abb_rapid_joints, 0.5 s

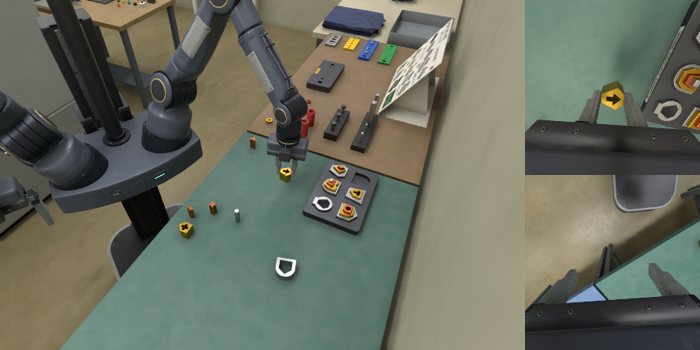R joints -11 1 -11 113 -22 67 9, 353 -273 240, 0 0 -100, 0 100 0, 110. L joints 17 24 -9 106 -21 44 -60, 403 386 90, -1 0 -100, 75 66 -1, 35. Torso joints 534. Base. Camera 950 -57 807, -58 38 -72, 55 83 -1
T_ROB_R: MoveAbsJ [-11.1,1.1,-11.2,113.1,-21.5,67.4,8.6], vmax, fine, tool0;
T_ROB_R: g_MoveTo 110.0;
T_ROB_L: MoveAbsJ [17.3,24.2,-9.2,105.8,-20.8,43.7,-59.7], vmax, fine, tool0;
T_ROB_L: g_MoveTo 34.7;
Set_torso [534.4];
Set_base [0.0,0.0,0.0];

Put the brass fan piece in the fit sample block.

T_ROB_R: MoveAbsJ [-11.1,0.9,-11.2,113.2,-21.6,67.4,8.6], vmax, fine, tool0;
T_ROB_L: MoveAbsJ [21.3,41.7,-3.9,74.4,-18.6,56.8,-74.4], vmax, fine, tool0;
T_ROB_L: g_MoveTo 0.0;
Set_base [0.0,-0.1,0.0];
